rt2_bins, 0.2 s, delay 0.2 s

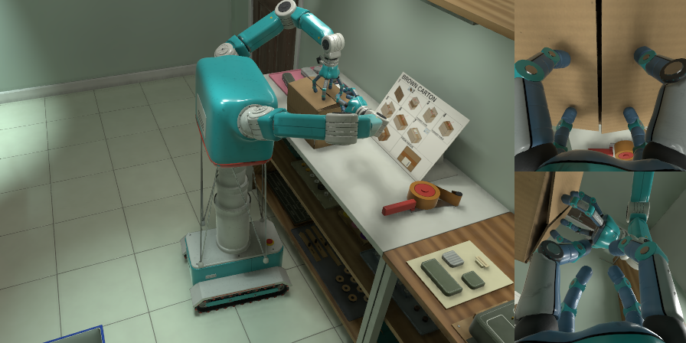R 406 -153 284, -12 99 -1, 25 4 97, 30, tips 0 -22 123, 21 0 123, 0 22 123, -22 0 123. L 418 17 215, 1 -1 -100, 61 79 0, 90, tips 0 52 123, 48 0 123, 0 -51 123, -51 0 123. Base. Camera -345 -1536 1112, 23 76 -61, 96 -27 2

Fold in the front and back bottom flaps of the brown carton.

0 129 124 134 128 128 128 194 128 128 128 128 128 128 128 128 128 128 128 128 128 128 126 128 128 128 72 128 128 128 130 128 128 128 128 128 128 128 128 128 128 128
